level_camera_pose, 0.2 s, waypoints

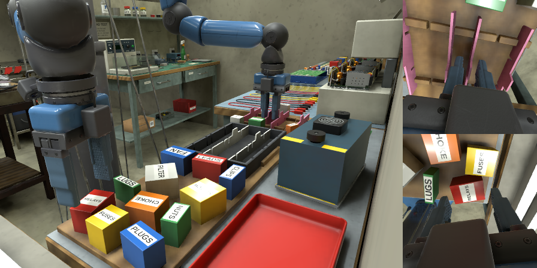R -170 199 357, 0 100 0, -31 0 -95, 64. L 203 239 828, 0 100 0, -82 0 57, 22. Base. Camera 281, -1 34 94, 100 3 0
R458550339500600500469500405064 L551560457500600500418500557022 B500500500

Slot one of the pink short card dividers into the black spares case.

R457550339500600500469500405064 L551560457500600500418500557000
